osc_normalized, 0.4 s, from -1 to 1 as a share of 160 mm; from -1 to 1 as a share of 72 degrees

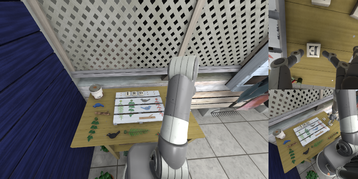R 466 -283 42, -1 0 -100, 12 -99 0, 61, tips 0 -43 176, 30 124 157, 0 41 178, -30 125 157. Base. Camera 21 152 810, 70 -4 -71, -6 -100 0

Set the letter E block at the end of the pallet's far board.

[0.002, -0.002, -0.101, 0.000, 0.000, 0.000, 0.32, 0.000, 0.032, 0.001, 0.000, 0.006, 0.000, 0.000, -0.035, 0.001, 0.000, 0.000, 0.000, 0.000, 0.000, 0.000]
